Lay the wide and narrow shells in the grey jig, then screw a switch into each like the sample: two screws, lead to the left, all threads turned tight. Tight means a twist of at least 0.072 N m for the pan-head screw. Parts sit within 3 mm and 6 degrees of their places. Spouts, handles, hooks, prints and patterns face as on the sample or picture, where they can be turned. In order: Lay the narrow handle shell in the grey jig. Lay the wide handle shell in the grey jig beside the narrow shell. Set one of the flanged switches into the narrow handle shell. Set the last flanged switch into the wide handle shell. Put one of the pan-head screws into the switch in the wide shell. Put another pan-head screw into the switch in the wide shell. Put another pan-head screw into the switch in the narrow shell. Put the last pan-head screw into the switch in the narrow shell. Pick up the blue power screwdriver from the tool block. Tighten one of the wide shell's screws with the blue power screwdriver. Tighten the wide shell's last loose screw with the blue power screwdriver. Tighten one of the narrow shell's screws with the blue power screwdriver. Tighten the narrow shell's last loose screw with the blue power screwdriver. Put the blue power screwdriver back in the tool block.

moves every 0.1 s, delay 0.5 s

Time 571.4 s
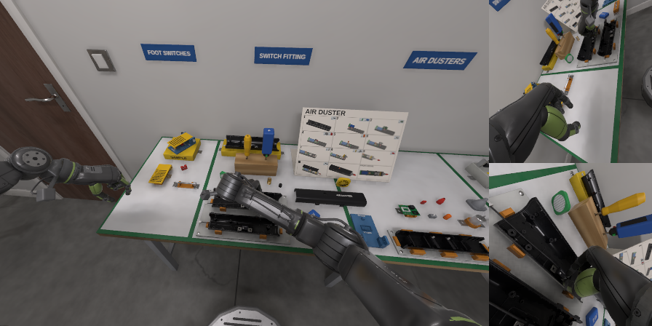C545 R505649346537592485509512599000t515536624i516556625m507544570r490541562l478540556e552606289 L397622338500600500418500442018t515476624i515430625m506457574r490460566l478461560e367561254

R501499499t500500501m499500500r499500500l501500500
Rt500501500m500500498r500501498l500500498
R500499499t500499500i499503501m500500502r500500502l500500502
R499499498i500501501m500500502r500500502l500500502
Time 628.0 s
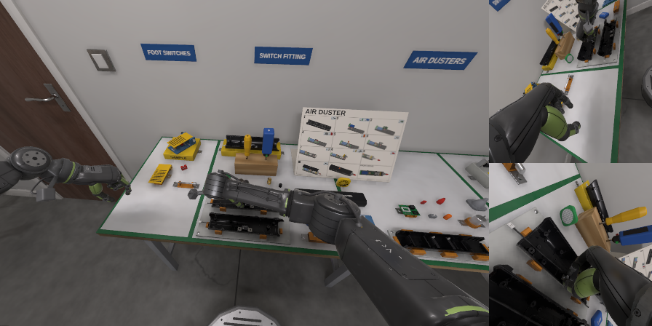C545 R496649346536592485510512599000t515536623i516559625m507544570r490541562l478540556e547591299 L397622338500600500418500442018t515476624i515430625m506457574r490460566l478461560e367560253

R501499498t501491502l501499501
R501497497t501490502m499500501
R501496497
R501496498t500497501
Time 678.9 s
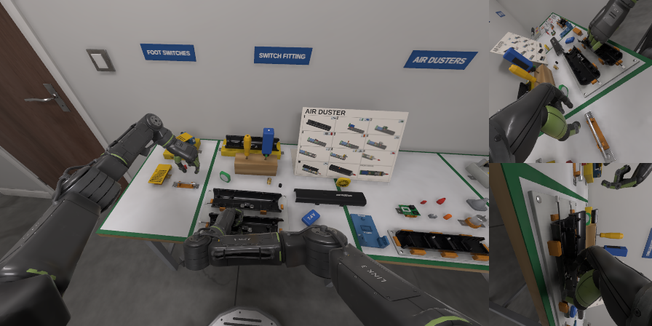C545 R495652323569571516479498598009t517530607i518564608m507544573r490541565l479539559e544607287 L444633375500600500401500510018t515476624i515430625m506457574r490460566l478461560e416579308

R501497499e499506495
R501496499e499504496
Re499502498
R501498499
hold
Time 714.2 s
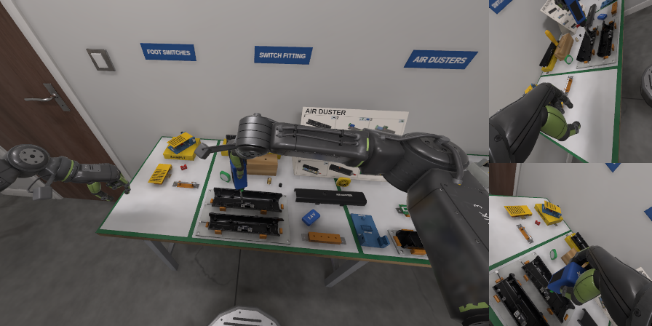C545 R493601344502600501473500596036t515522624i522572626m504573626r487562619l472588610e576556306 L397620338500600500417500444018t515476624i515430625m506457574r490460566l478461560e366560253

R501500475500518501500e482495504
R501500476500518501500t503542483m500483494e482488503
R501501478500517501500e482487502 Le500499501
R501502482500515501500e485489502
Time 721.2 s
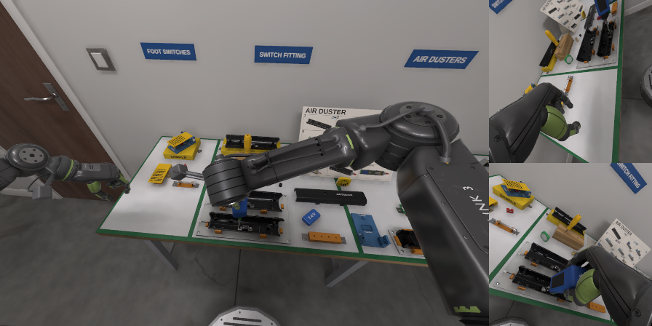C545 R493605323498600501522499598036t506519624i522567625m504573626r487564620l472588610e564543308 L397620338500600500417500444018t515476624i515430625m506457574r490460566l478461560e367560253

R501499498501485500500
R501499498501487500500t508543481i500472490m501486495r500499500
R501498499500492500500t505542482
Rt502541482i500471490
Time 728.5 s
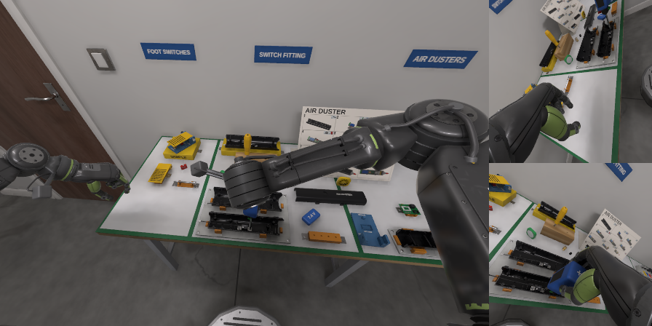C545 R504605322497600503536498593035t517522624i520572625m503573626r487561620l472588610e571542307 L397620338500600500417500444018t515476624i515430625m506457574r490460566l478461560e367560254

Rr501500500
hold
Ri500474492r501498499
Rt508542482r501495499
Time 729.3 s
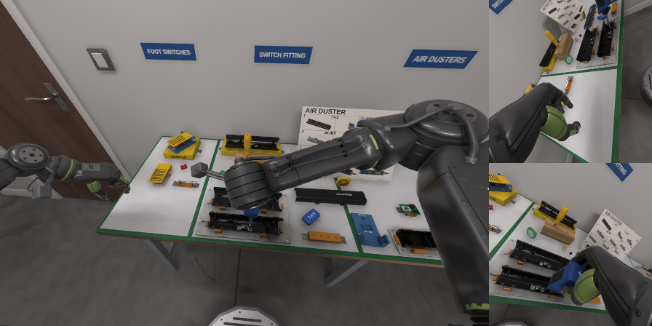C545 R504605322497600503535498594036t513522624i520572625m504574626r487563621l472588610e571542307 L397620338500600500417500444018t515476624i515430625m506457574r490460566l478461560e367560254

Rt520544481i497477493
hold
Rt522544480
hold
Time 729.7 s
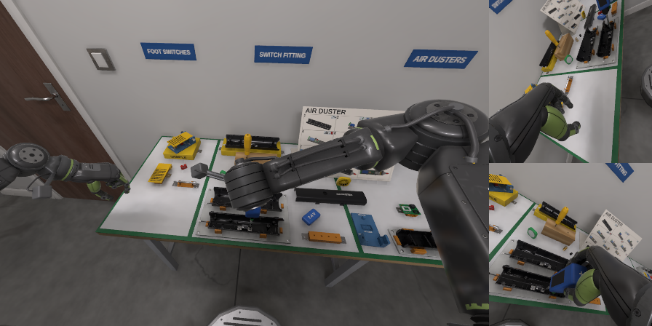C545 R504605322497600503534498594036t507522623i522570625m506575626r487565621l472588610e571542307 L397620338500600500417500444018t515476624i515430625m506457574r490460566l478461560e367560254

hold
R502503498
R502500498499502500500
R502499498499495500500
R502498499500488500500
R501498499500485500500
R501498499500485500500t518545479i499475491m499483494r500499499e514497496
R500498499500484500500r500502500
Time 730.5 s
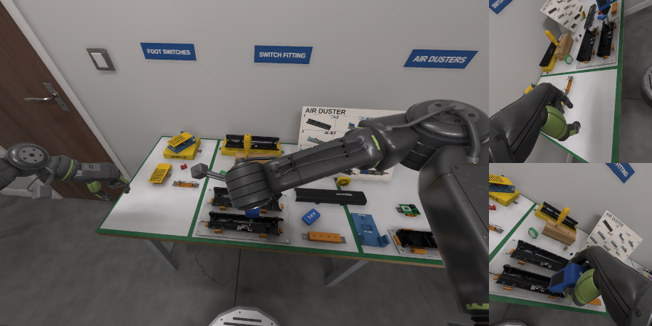C545 R504605322497600503533498594036t508522623i521570625m505575626r487564621l472588610e571542307 L397620338500600500417500444018t515476624i515430625m506457574r490460566l478461560e366560254

R500498500500484500500
R500499500500485500500t510543480i499472491m500485495r500499500
R500498499500484500500e515499494
R501498499500484500500t504542481m501487496r500498500
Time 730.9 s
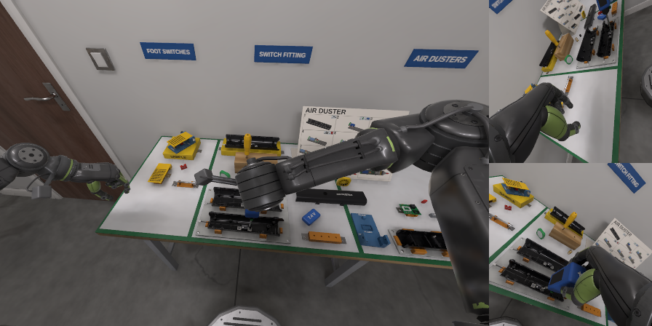C545 R504605321497600502516499599036t515521624i521571626m504574626r487561620l472588610e576541305 L397620338500600500417500444018t515476624i515430625m506457574r490460566l478461560e366560253

R501498499500486500500r500502501
R501498499500492501500t499541482r500505502
hold
Rt495541482r500502500
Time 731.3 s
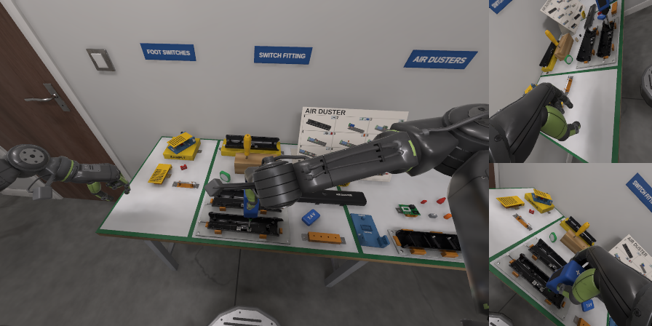C545 R504606321497600501490499599035t525523624i521573626m503571625r488561620l472588610e584542302 L397620338500600500417500444018t515476624i515430625m506457574r490460566l478461560e366560253

Rr500499499
R500498498499500500500t494541482r500497499
R501498499499498500500i500471490r500496499
R501498499500496500500t494541482
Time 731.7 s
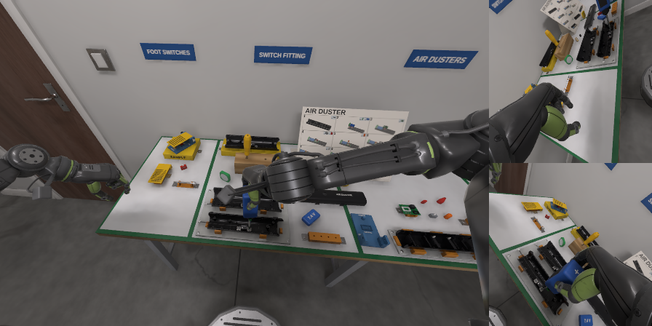C545 R503606321497600500470499595033t530524623i520573626m503569625r488560620l472588610e589542300 L397620338500600500417500444018t515476624i515430625m506457574r490460566l478461560e366560253

Rt494541482r500499500
R501498499500500501500
R501497499499505501500t493541482r501500500e495496501
R501497499500508500500
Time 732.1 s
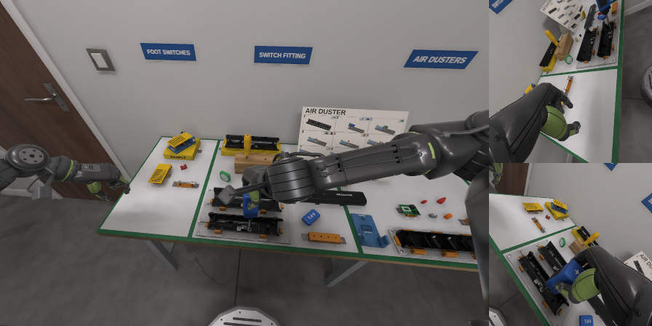C545 R503606321496600500470499595033t527523624i520573626m503570625r488563621l472588610e589542300 L397620338500600500417500444018t515476624i515430625m506457574r490460566l478461560e366560253

R501496498500508500500t494541482r501497499
R501495498500508500500i501472491r501494498
R501495499500507500500
R501495499500505500500
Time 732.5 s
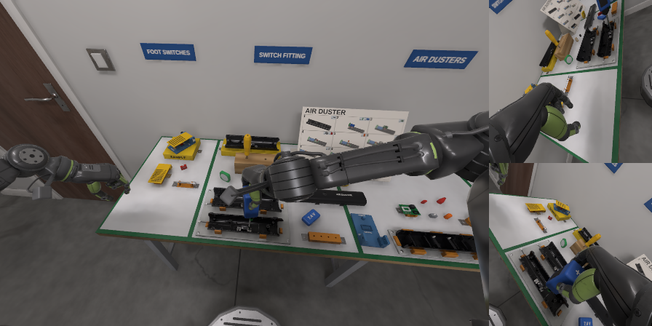C545 R503606321496600500466499594034t525523624i519573626m503571626r487563621l472588610e590542299 L397620338500600500417500444018t515476624i515430625m506457574r490460566l478461560e366560253

hold
hold
hold
R501496499t497542482r501493498
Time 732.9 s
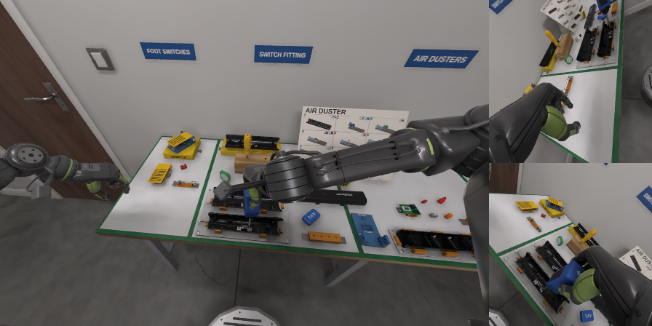C545 R504604321496600500476499597035t521523624i519573626m503572626r487565622l472588610e587540300 L397620338500600500417500444018t515476624i515430625m506457574r490460566l478461560e366560253

R501494499
R501489499
R501485499t498542482m501485495r501495498
R502481502500501500500
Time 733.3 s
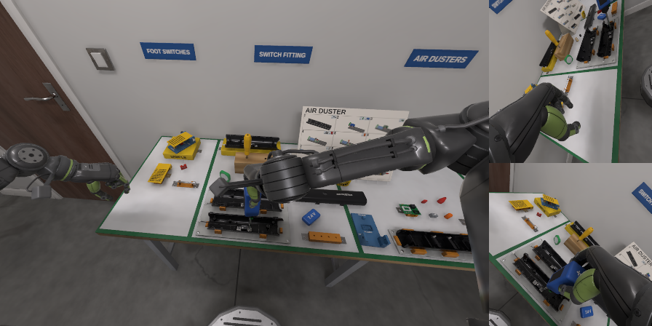C545 R504603321496600500482499598035t519522624i520573626m503572626r487565622l472588610e586540301 L397620338500600500417500444018t515476624i515430625m506457574r490460566l478461560e366560253

R503479508
R506481520501502500500t502542481r501493498
R509486532501503500500e504494497
R512491541500503500500e503498498
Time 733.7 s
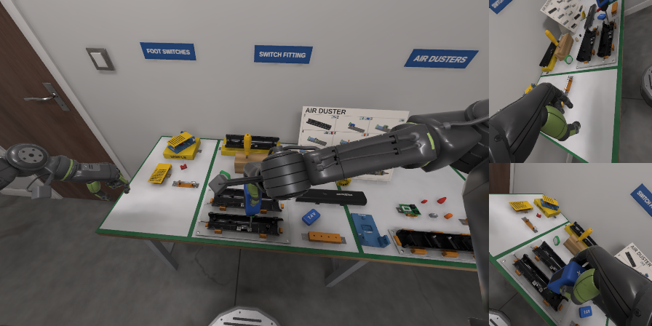C545 R504601321496600500482499598036t516522624i520572626m503573626r487564621l472588610e586538300 L397620338500600500417500444018t515476624i515430625m506457574r490460566l478461560e366560253

R513494547500504500500e501502500
R513496548501504500500e496505503
R512495548501503500500e494504504
R512495548501503500500t504543481i499474491r501495498e492505505
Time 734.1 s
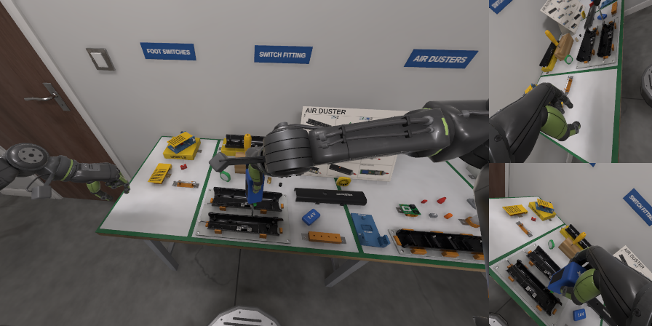C545 R505593328496600501485499599036t515522624i521572626m504573626r487565621l472588610e587535299 L397620338500600500417500444018t515476624i515430625m506457574r490460566l478461560e366560253

R513495548501504500500e489505506
R513494549501504500500e484505508
R512495549501504500500e481507509
R512496548501504500500e477507510
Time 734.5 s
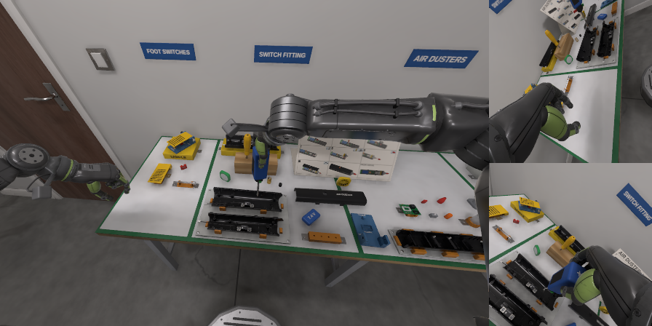C545 R509592346497600501490499599036t515522624i521572626m504573626r487564621l472588610e588535299 L397620338500600500417500444018t515476624i515430625m506457574r490460566l478461560e366560253

R512495547502503500500e473507511
R511495542502503500500e471507510
R509496535501503500500
R507499525
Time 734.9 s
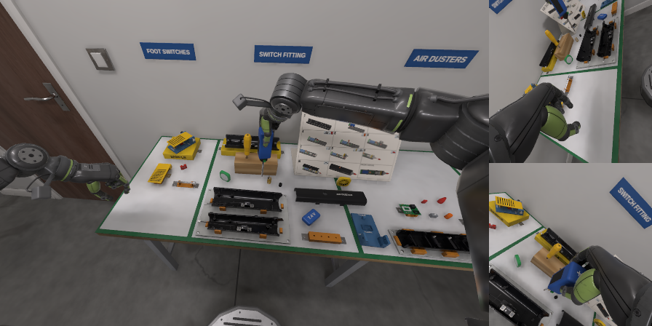C545 R515591368497600501495499600036t515522624i520572626m504573626r487564621l472588610e583537301 L397620338500600500417500444018t515476624i515430625m506457574r490460566l478461560e366559253

R504503516501501500500
R503502507
R501499501501501500500t504543481r501495498
hold
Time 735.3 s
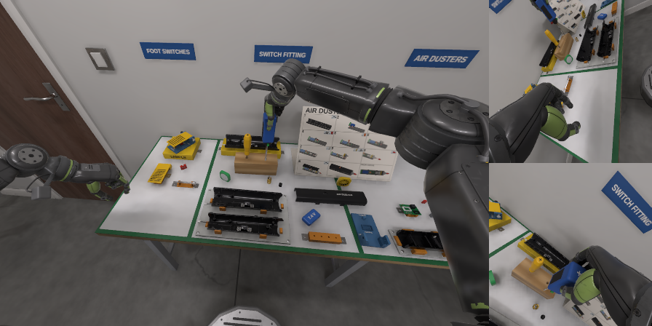C545 R520589391497600502501498600036t515522624i520572626m504573626r487564621l472588610e573540305 L397620337500600500417500444018t515476624i515430625m506457574r490460566l478461560e366559253

hold
hold
hold
R501502497500504501500
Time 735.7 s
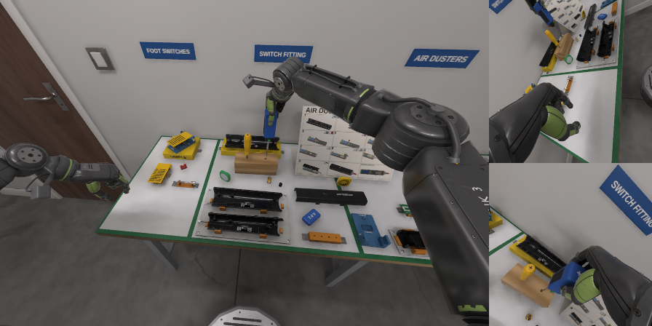C545 R522591397497600502502498600036t515522624i520572626m504573626r487564621l472588610e566543307 L397620337500600500417500444018t515476624i515430625m506457574r490460566l478461560e366559253

R501507496500508502500
R501510496
R501510497
R501513498
R501517499
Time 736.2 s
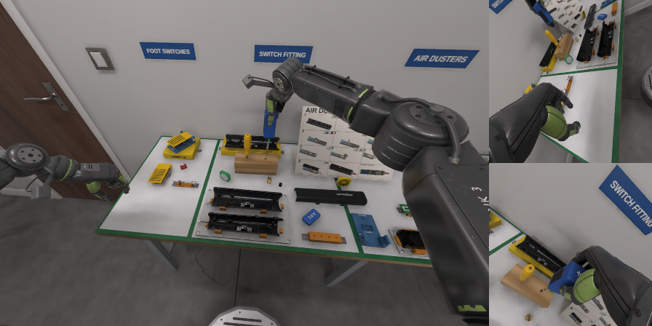C545 R522591398497600502503498600036t516522624i520572626m504573626r487563621l472588610e566543307 L397620337500600500417500444018t515476624i515430625m506457574r490460566l478461560e366559253

R501521498
R501521498
R501518498
R501514498500501500500e495507501
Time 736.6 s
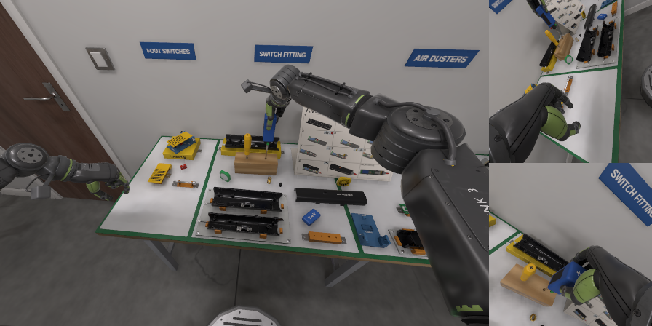C545 R522595397496600503510498599036t516522624i520572626m504573626r487563621l472588610e566545307 L397620337500600500417500444018t515476624i515430625m506457574r490460566l478461560e366559253

R501507498e495503501
Re495500501
R501498498
hold
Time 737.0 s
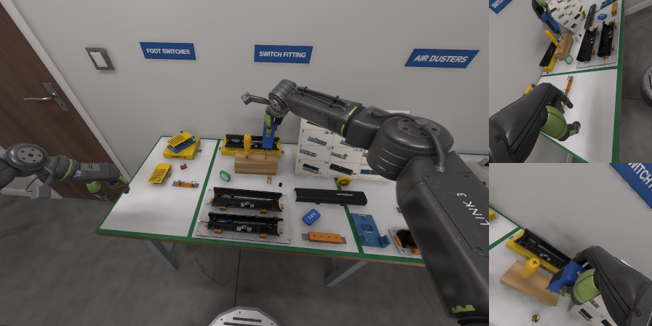C545 R522603397496600503510498600036t516522624i520572626m504573626r487563621l472588610e566550308 L397620337500600500417500444018t515476624i515430625m506457574r490460566l478461560e366559253

Rt504543481r501496499
hold
hold
R502498498
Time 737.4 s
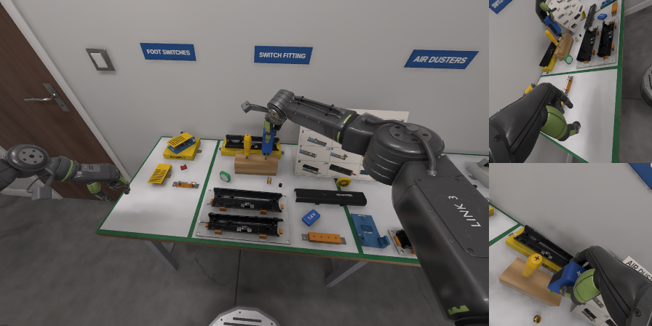C545 R522610397496600503511498599036t516522624i520572626m504573626r487563621l472588610e566552308 L397620337500600500417500444018t515476624i515430625m506457574r490460566l478461560e366559253

hold
hold
hold
R501498498t501523494i500486497m500492498r501498500
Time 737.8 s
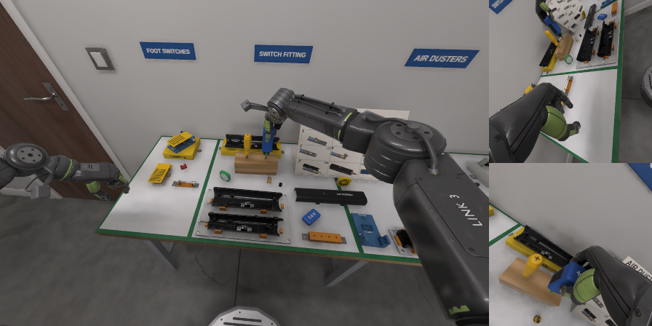C545 R522609397496600503511498599036t517522624i519572626m504573626r487563621l472588610e566552308 L397619337500600500417500444018t515476624i515430625m506457574r490460566l478461560e366559253

Rt499500500i500499500m500499500r500499500l500501500
Rt500498500i500502500m500502500r500502500l500502499
Rt500497500i500504500m500504500r500505500l500504499
Rt499491499i500510499m500510499r500513500l500508497
Rt498485499i501516499m500515499r500520501l500512495
Rt498489500i501510500m501509500r500518500l500508496
Rt499495500i501503500l500502499
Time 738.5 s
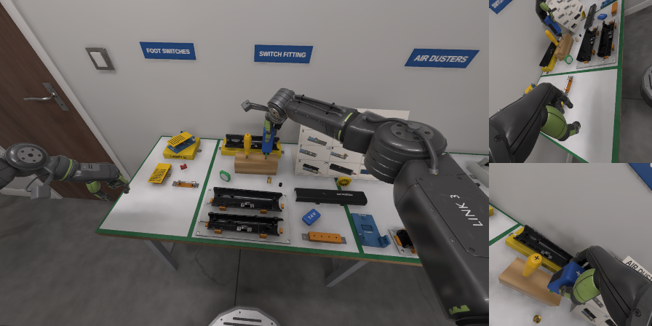C545 R522609397496600503511498599037t518521624i520572626m503573626r487563621l472588610e566552308 L397620337500600500417500444018t515476624i515430625m506457574r490460566l478461560e366559253

Rt499500500l500497501
Rl500496502
Rl501493503
Rl500494503
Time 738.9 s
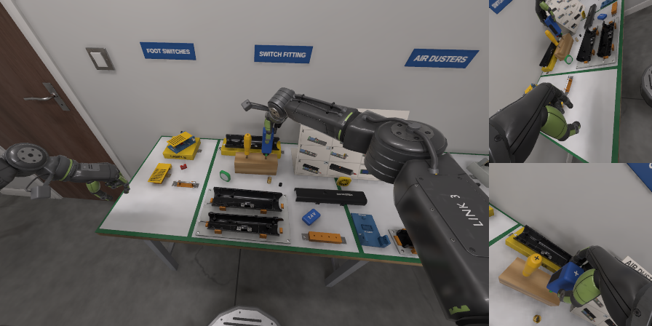C545 R522609397496600503511498599058t517511624i520584625m503584625r487576622l472597606e566551308 L397620337500600500417500444018t515476624i515430625m506457574r490460566l478461560e366559253

Rl500494502
Rl500497501
hold
R501493498
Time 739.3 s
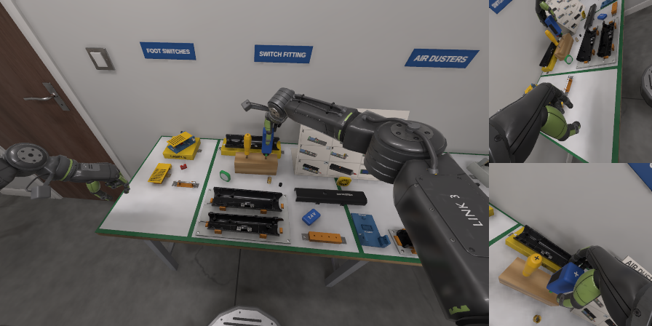C545 R522609397496600503511498599066t515506624i521587625m504587626r487587621l472597606e566552308 L397620337500600500417500444018t515476624i515430625m506457574r490460566l478461560e366559253

R501482498
R501473498
R501467498
R501467498
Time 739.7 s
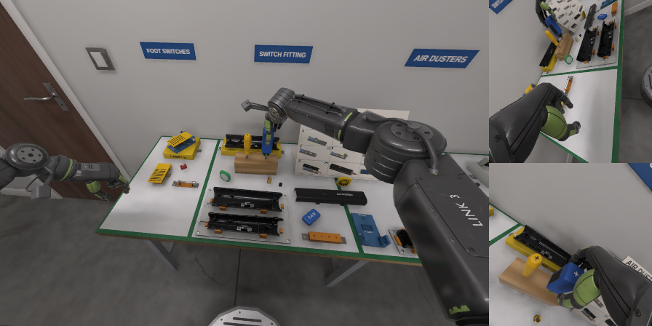C545 R522609397496600503511498599066t515506624i521587625m504587626r487587621l472590609e566552308 L397620337500600500417500444018t515476624i515430625m506457574r490460566l478461560e366559253

R501470499
R500479498
R501489498
hold
